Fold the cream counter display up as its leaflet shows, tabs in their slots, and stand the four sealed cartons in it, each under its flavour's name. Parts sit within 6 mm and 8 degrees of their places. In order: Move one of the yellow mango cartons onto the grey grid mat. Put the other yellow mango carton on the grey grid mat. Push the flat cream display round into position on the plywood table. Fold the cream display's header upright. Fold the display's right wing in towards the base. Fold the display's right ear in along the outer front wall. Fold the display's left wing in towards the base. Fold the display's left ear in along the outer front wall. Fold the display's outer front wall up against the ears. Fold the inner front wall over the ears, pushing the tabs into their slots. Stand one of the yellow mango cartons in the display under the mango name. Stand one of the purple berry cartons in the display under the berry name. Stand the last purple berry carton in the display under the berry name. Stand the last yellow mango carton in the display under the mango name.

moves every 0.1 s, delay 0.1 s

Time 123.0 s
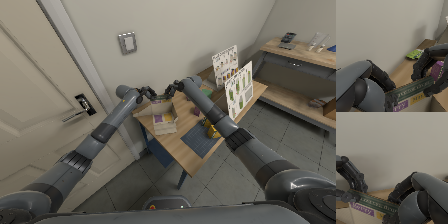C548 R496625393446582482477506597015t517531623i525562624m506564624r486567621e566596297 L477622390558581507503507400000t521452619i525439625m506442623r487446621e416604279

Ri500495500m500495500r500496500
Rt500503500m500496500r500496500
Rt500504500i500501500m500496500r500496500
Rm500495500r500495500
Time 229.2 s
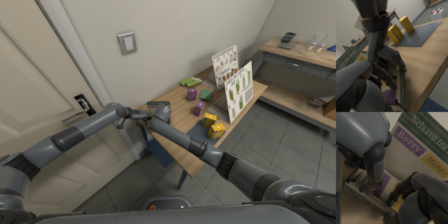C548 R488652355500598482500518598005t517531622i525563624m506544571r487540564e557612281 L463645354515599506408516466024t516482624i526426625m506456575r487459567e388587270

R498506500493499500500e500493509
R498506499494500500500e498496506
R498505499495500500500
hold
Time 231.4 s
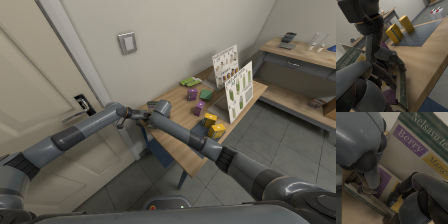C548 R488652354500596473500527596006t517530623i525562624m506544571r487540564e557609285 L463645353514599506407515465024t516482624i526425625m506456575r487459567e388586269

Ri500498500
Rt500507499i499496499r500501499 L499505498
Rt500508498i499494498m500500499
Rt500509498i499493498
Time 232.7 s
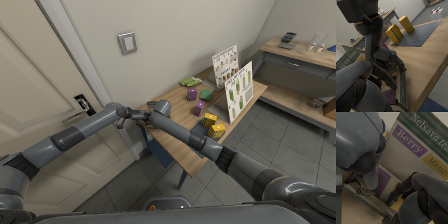C548 R488652355500596473500527596010t517528623i525565624m506544571r487540564e556609285 L463645353514599506407515465024t516482624i526426625m506456575r487459567e388586269

hold
Rt499504501i500503501m500500504r500500503
hold
Rt500504500 Li500503499
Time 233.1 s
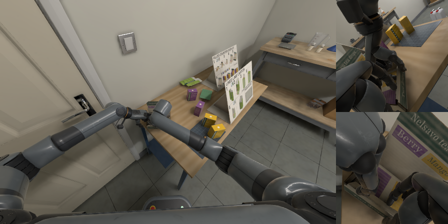C548 R488652355500596473500527596010t517528623i525566624m506544572r487540564e557609285 L463645353514599506407515465024t516482624i526426625m506456575r487459567e388586269

Rt501506498i500494498
Rt502519493i498480493m500500497r500500498
Rt504530487i497469486r500500497
Rt504533485i497470486m500500497 L499504499
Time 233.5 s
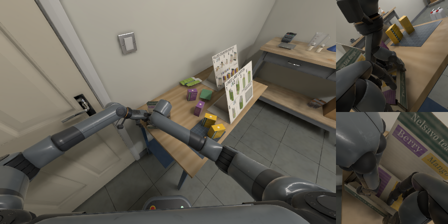C548 R488652354500596473500527596005t517532623i525564624m506544575r487540566e556609285 L463645353514599506407515465024t516482624i526426625m506456575r487459567e388586269

Rm500500497r500500497
Rm500500497r500500497 L499505499
Rt506528487i498471485m500500497 Li499504500
Rm500500497r500500497
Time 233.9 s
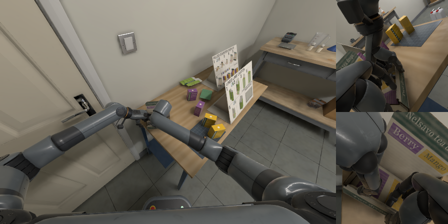C548 R488652354500596473500527596000t515537622i525562624m506544570r487540562e557609285 L463645353514599505407515465024t516482624i526425625m506456575r487459567e388586269

hold
Rm500500497r500501497 Li499505500
hold
Rm500500497r500501498
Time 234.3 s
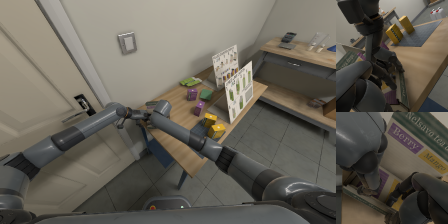C548 R488652354500596473501527596000t515537622i525562624m506544567r487540559e557609285 L463645353514599505407515466024t516482624i526425625m506456575r487459567e388586269

hold
hold
R500502500499499500500t505523490i498475489m500501499r500501499
R500505500t505520492i498478491
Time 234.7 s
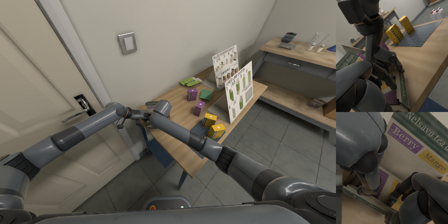C548 R488652354500596473501527596000t515537622i525562624m506544564r487541557e557609285 L463645353514599505407515466024t516482624i526426625m506456575r487459567e388586269

R500508500t505517493i499481492r500501499
R500509500t505516494i499483493r500501500
R500508500t504516495i499484494
R500507499t504515495i499486495
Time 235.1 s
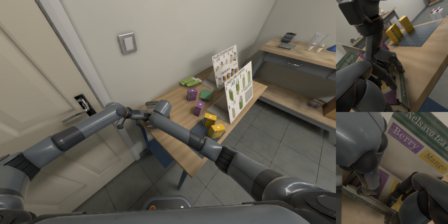C548 R487653355500596474500526596001t516535622i525561623m506545563r486543556e556609286 L463645354514599506407515465024t516482624i526426625m506456575r487459567e388586270

R500506499
Rt504515495i499487495
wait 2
Rt504514496i499488496 L499500500
L499499499
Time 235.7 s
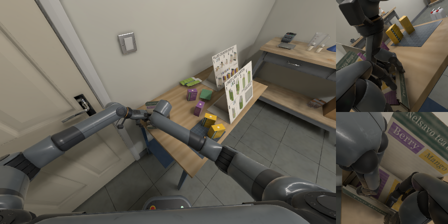C548 R488653355500596474500526596001t516535622i525561623m506545563r486543556e556609285 L463645353514599506407515465024t516482624i526426625m506456575r487459567e388586270

L499499498
L500499497i500497500
L500499498
Li500496500
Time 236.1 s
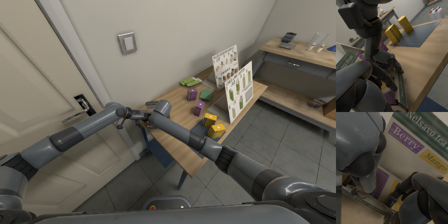C548 R488653355500596473500527596002t516534623i525560623m506545563r486543556e556609285 L463645352513599505407514465023t516482624i526429625m506456575r487459567e388586269

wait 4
R500506499 L500500500
L500499500
hold
hold
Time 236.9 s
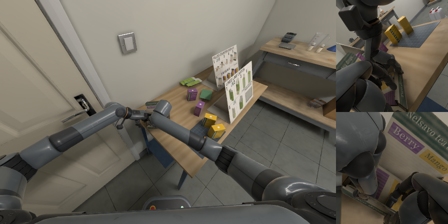C548 R488653355500596473500527596002t516534623i525560623m506545563r486543556e556609285 L463644352513599505407514466024t516482624i526426625m506456575r487459567e387585269

hold
L500503501
L500508502
L500511503
L499513502
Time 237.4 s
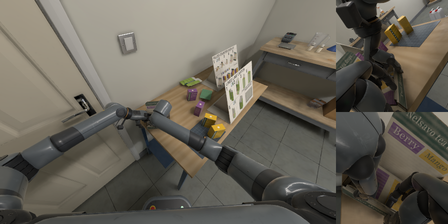C548 R488653355500596473500527596002t516534623i525560623m506545563r486543556e556609286 L463646352514599505407515466023t516482624i526427624m506456575r487459567e388586269

R500507499 L498516502
L498518501i500498501
L498519501
R500507501 Li500497502
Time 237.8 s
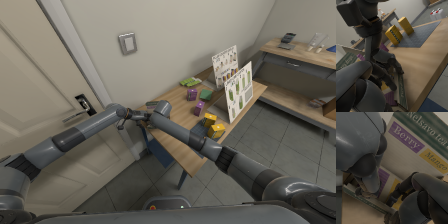C548 R488653356500596474500526596000t517536622i525561623m506545563r486543556e556609286 L464646354516599507407517466023t516482624i526428624m506456575r487459567e388587270

R500508501t503513495i499486495
Li500496502
hold
R500507502 Li500495502
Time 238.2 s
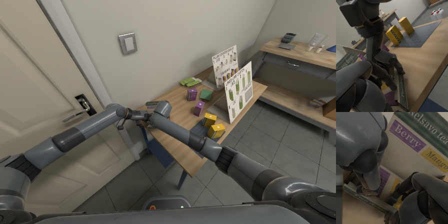C548 R488654355500596473500527596000t517537622i525559623m506545563r486543556e556609286 L464646354516598507408518466023t516482624i526428624m506456575r487459567e388587270

hold
R500506502
R500506502 Li500495502
R500506502 Li500494502
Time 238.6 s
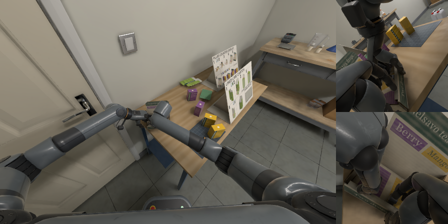C548 R488655355500596473500527596000t517537622i525558623m506545563r486543556e556609286 L463646354516598507408518466023t516482624i526427625m506456575r487459567e389587270

R500507502
hold
R500506502 L500517498
R500506502
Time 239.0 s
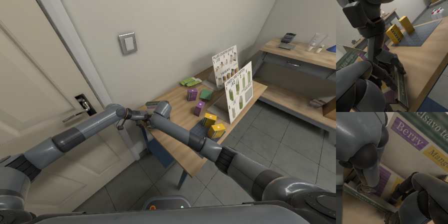C548 R488655355500596473500527596000t517537622i525558623m506545563r486543556e556609286 L463647354516598507408517466023t516482624i526427626m506456575r487459567e389587270

R500507502 L500517498i500494500
L501518498
Rt502514496i499490497
R500506501t501511497i499492497
R500506499t501504499i500497499 L500517498
R501506497t500499500i500501500 L500518498
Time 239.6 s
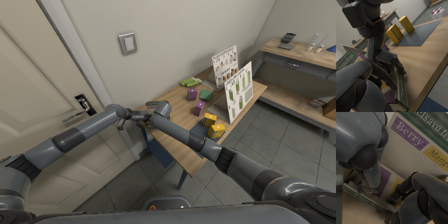C548 R488655355500596473500527596000t517537622i524557623m506545563r486543556e556609286 L463647354516598507408517466024t516482624i526426625m506456575r487459567e389588270

R501506496
R501506495
hold
hold
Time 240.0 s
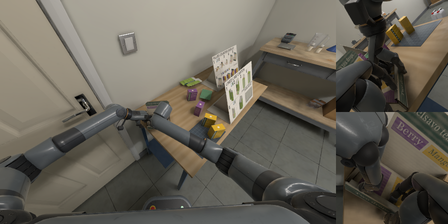C548 R488655354500597474500526597001t517536622i525561623m506545563r486543556e557610285 L463647354516598507408518466024t516482624i526426625m506456575r487459567e389588269

Li500494502
Ri499496499
Ri499495499
hold
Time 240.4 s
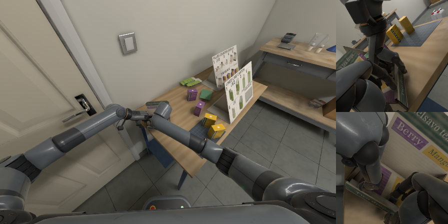C548 R488655354500597474500526597001t517536622i525562623m506545563r486543556e557610285 L463647354516598507408518466024t516482624i526426625m506456575r487459567e389588270

Ri499494499
hold
Rt500498501i500503501m500499511r500497510
R500506498t500500501i500505501
R500505499t500501501
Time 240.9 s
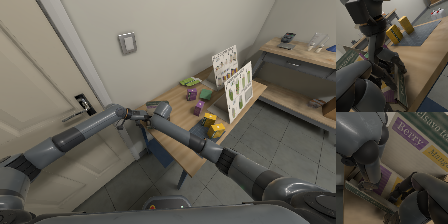C548 R488655354500597474500526597001t516535623i525561623m506544569r487541561e557610285 L463647354516598507408518466024t516482624i526426625m506456575r487459567e389588270

R500505501t500503501i500505502m500500503r500500503
R500505502t500503500i500504501
R500505502t500504500 Li500493500
Rt500504500
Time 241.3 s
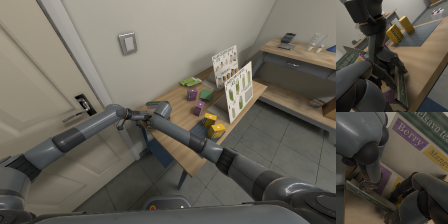C548 R488655354500596474500526596000t517537623i525564624m506543573r487540567e557610285 L463647354516598507408518466024t516482624i526426625m506456575r487459567e389588270

Rt500504500
R500505502t501503499i500499500
Rt502516493i499487496m500501499r500500498
Rt504527486i498475489m500500497r500500497 L501518498i500495502
Rt505531483i498471486m500500497
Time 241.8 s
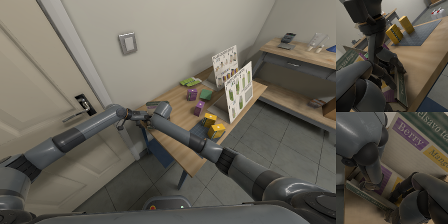C548 R488655354500596473500527596000t517541623i525562623m506544572r487540566e557610285 L463647354516598507408518466024t516482624i526425624m506456575r487459567e389588270

Rt506531483m500500497r500500497
Rt506531483m500500497r500500497
Rm500500497r500500497
Rm500500497r500500497
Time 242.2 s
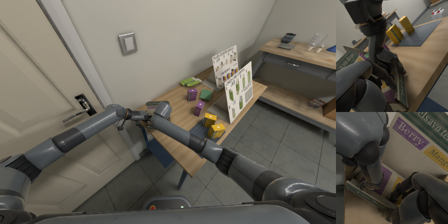C548 R488655354500596474500526596000t516542622i525561623m506544569r487540562e557610285 L463647354516598507408518466024t516482624i526426625m506456575r487459567e389588270

L500520498
Rm500500497r500501497 L500522498
hold
L500523498
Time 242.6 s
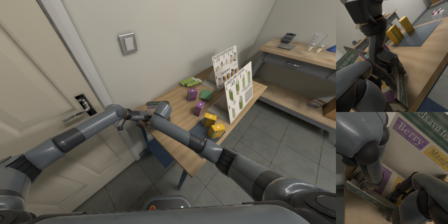C548 R488655354500596474500526596000t516542622i525561623m506544565r487541559e557610285 L463647354517598508408518466024t516482624i526426625m506456575r487459567e389588270

Rt506530484m500501499r500501499
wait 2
R500504500t503518493i499484494
R500503498t500502500i500498500m500499500
R500503497t500499500i500501500
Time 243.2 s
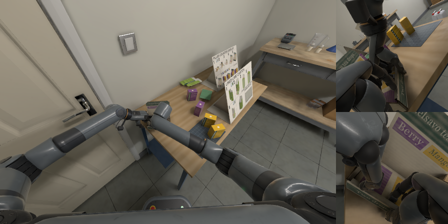C548 R488655354500597474500526597000t516542622i525562623m506545564r487542557e557610285 L463647354517598507408519466024t516482624i526426625m506456575r487459567e389588270

R500504497t500498500
Rt500497500i500499500 L500522498
Rt500497500i500498499
R500505500
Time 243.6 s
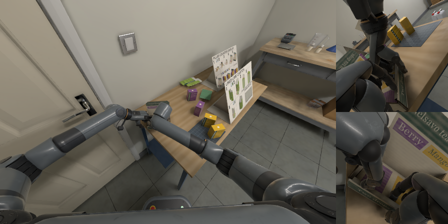C548 R488654353500597474500526597000t516540623i525567624m506544564r487542557e557610284 L463647354517598507408519466024t516482624i526426625m506456575r487459567e389588270

Ri500496499
hold
Ri499495499
Ri499494499
hold
Ri499493499
R500504502 Li500493502
R500503503i499492498
R500503503 L499520498
R500502504i499492498 L499518498
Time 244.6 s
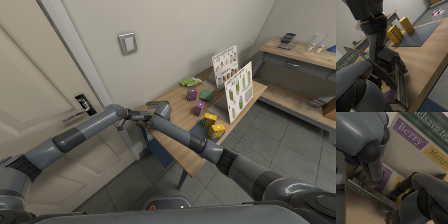C548 R488654353500596473500527596000t516539622i525566624m506544564r487542557e557610285 L463647354517598507408519466024t516482624i526426625m506456575r487459567e389588270

L499516498
L499514497
L500511498
L500509498
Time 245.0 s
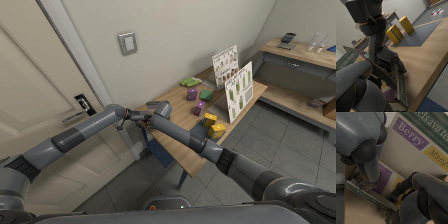C548 R488655353501596473500527596000t516539622i525563623m506544564r487542557e557610284 L463647353516598507408518466025t516482624i526424626m506456575r487459567e388587269

Ri500496499 L501508498i500496501
Li500498500
Ri500497499 L500508498i500499500
Ri500498499 Li500500499
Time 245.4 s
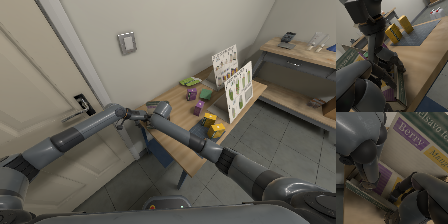C548 R488655353501596473500527596000t516538623i525562623m506544564r487542557e557610284 L463647353515599506407516466026t516482624i526422626m506456575r487459567e388587269

Li500501500
L500507499i500502499
Ri500499499 Li500503500
Rt500501499 Li500503500
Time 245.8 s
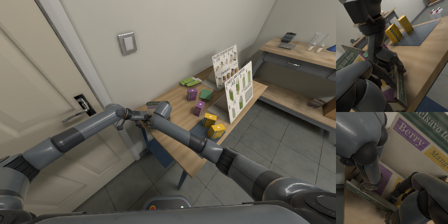C548 R488655353500596473500527596000t516538623i525563623m506544564r487542557e557610284 L463647353515599506407516466026t516482624i526422625m506456575r487459567e388587269

R500500500 Li499504500
R499500500i500499500
Rt500501500i500500501 Li499505499
Li499506499
Rt501499500i500503501m500500511r500498509
Rt502502499i500499500m500500509r500499507 Li499507499
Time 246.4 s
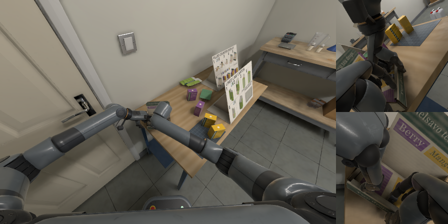C548 R488654353500596473500527596000t516538622i525564624m506544564r487542557e557610284 L463647353515599506407516466025t516482624i526423625m506456575r487459567e388587269

Rt501501500i500499500m500500502r500500502
R500500500t499500500i500499500m500501493r500502494
Rt499499500i500501500m500500492 L498506499i499508500
Rt499498500i500502500 L498503499
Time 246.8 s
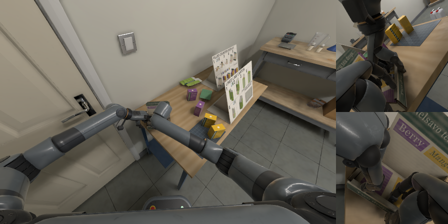C548 R488654353500596473500527596000t516538622i525564624m506544567r487542559e557610284 L463647353515599506407516466025t516482624i526424625m506456575r487459567e388587269

Rt499497500i500502500 L498501499
Rt500496500m500500501r500499501 L498499499i499507499
Rt500492501i500502501m500500505r500499504 L498499499
Rt501493501 L499499500i500501499
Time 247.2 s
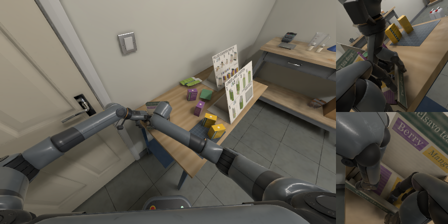C548 R488654352500596473500527596003t515535622i525566624m506543564r487542558e557610283 L463646352514599505407515466021t516482624i526431625m506456575r487459567e388587268

Li500496500
Ri500502500 Li500494501
Ri500502500
Ri500503500
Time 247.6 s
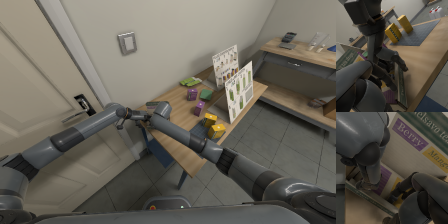C548 R488654352500596473500527596009t516529623i525566624m506543569r487541561e557610284 L463646352513599505407514466023t516482624i526427625m506456575r487459567e388586269

hold
R501500500
hold
R501501500
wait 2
R501497500t500498500i500503501 L500498500
R501492500501499500500t500496500i501505501m500500501r500500501 L500495500
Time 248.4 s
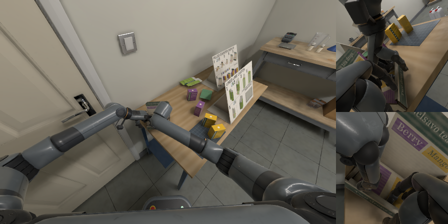C548 R488654352500596473500527596010t516529623i525568624m506543569r487541561e557610283 L463646352513599505407514466024t516482624i526426625m506456575r487459567e388586269

R501486500507497501500t500496500m500500503r500499503 L500491500
R502482498513495501500t500496500i500501500m500500505r500499504 L498487499500499500500
R503482496520494502500i500498500 L492482498501494499500
R503482494524492502500t501498500i500498500m500500503r500500502 L485479498501488498500
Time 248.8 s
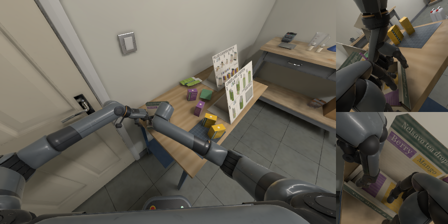C548 R489648352500599486494514599017t516524623i526572625m506543572r487540565e561610282 L462641352513599505408514464024t516481624i526426625m506456575r487459567e387585268

R508482493522490502500t501498500 L478476497501483497500
R514481495518488502500t500497500i500501500r500500501e538497486 L476476497502481497500
R523481496511486502500e543490489 L481481497502485497500
R532480496504484501500t500497500i500503500 L488488498501490498500
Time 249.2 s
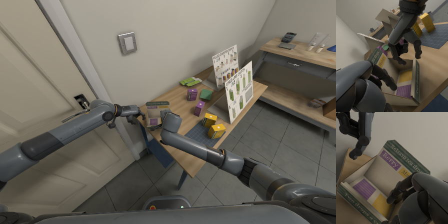C548 R494639351497599516479484596019t517522623i526571625m506543574r487540566e575612275 L453631351515598512420519443024t516481624i526426625m506456575r487459567e380579259

R536479497501483501500 L495494500500495499500
R534479497501484501500t500498500i500502500
R526483497501488501500
R518488498501491500500
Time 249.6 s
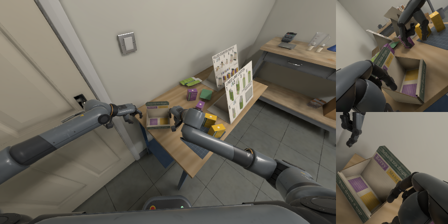C548 R507631350491598518457480588022t517519623i526573625m506543574r487540566e594603270 L451629351516598513425521438024t516481624i526426625m506456575r487459567e377577255

R509494499
hold
hold
Ri500501500
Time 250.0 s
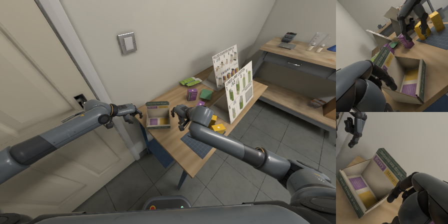C548 R511628349490598518452479585023t517519623i526574625m506543574r487540566e601599268 L451629351516598513424521438024t516481624i526426625m506456575r487459567e377577255

Rt500496501i500505501m500500504r500500501
Rt500487502i501515502m500503521r500499513
Rt500477500i502525500m500524541r500511539
Rt500474498i502525498m500556544r497547553
Rt500480497i502516497m500553528r495564539
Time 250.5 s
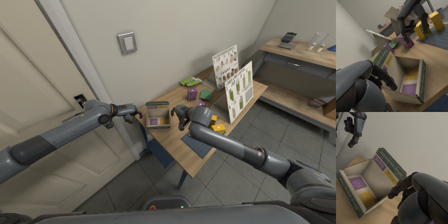C548 R511628349490598518452480585045t517507625i527589627m506547597r487539583e600599268 L451629351516598513424521438024t516481624i526426625m506456575r487459567e377577255

Ri501508498m500539509r496548516
Rm500518500r498523500
Rm500509499r499511498
R501500500t500501500m500503499
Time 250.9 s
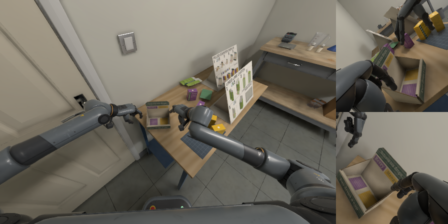C548 R511628349490598518452480585096t516487622i529605624m506603625r483599623e600599268 L451629351516598513424521438024t516481624i526426625m506456575r487459567e377577255

R506499501500502500500r500504499 L496496499500498500500
R513499502500506500500t500502501i500497501m500498500r500498500 L491489498500494500500
R526498504500513500500t500502501m500497500 L483478497500489500500
R538497506499518500500t500505502e509499486 L475469496501484500500
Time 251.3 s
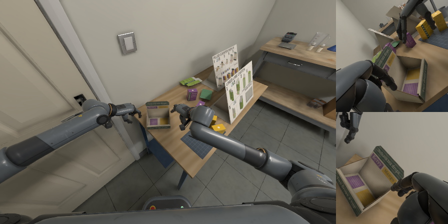C548 R514628350491598518455480587096t517488622i529604624m506606625r482605621e601599267 L449627350516598514427521435024t516481624i526426625m506456575r487459567e376576253

R544497507499521500500t500505501i500499500m500499500r500496500e509498485 L470462495501481500500
R544497507500521500500t500511502i500498500m500499500r500495500e507499486 L468460495501480499500
R544498508500522500500t500503500i500500499m500498500r500499500e505500487 L466459496500479499500e491466476
R544498509500522500500t500504500i500500499m500495500r500496500e504501490 L467460496500479500500e494465478
